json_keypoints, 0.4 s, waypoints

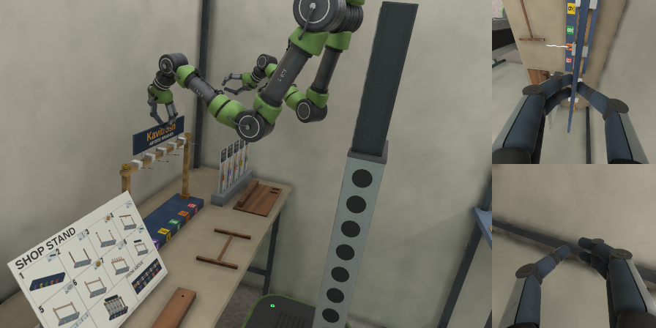R 602 -406 489, 94 15 -31, 25 33 91, 13, tips 0 -16 146, 12 15 147, -12 15 147. L 596 142 411, -8 -20 -98, 99 4 -9, 1, tips 0 10 145, 12 -8 147, -12 -8 146. Base. Camera -123 1290 794, 30 -88 -36, -93 -36 10
{"right": {"points": [489.4, -423.6, 526.3, 597.9, -411.1, 473.8, 606.1, -400.0, 504.0], "thumb": [0.0, -15.6, 145.7], "index": [11.5, 14.8, 146.8], "middle": [-11.5, 14.7, 147.0]}, "left": {"points": [605.7, 166.6, 528.4, 605.8, 142.8, 410.3, 585.4, 142.0, 412.2], "thumb": [0.0, 9.8, 144.7], "index": [11.5, -7.5, 146.5], "middle": [-11.5, -8.0, 146.2]}, "base": [0.0, 0.0, 0.000]}

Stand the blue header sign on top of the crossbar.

{"right": {"points": [489.5, -423.7, 526.2, 597.9, -411.2, 473.6, 606.2, -400.0, 504.1], "thumb": [0.0, -15.8, 145.7], "index": [11.5, 15.1, 146.9], "middle": [-11.5, 14.6, 147.0]}, "left": {"points": [605.8, 163.9, 523.9, 605.8, 140.2, 405.9, 585.9, 139.4, 407.7], "thumb": [0.0, -3.2, 138.7], "index": [11.5, 4.3, 141.2], "middle": [-11.5, 4.7, 140.3]}}
